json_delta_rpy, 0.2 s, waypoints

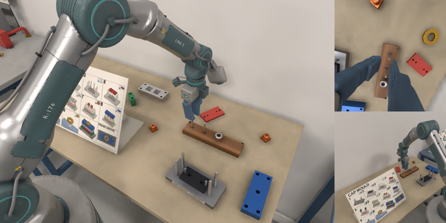R 644 32 111, 0 0 -100, 98 19 0, 22. Base. Camera 154 -426 758, 45 57 -69, 75 -66 -6

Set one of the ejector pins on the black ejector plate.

{"arm": {"position": {"x": 1.5, "y": 2.4, "z": -27.6}}, "base": {"forward": 0.1, "left": 0.0, "turn_left": 0.0}}
